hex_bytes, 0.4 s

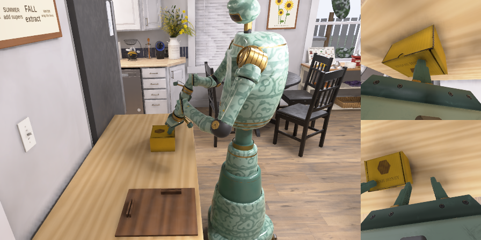R -38 557 1498, -51 86 0, -1 0 100, 50. L -79 629 1300, -38 86 33, -65 1 -76, 0. Base. Camera 1597, -1 39 92, 100 3 0

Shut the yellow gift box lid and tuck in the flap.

7FA80C8008008008008BA82C7FF83B800800800FFF800800800
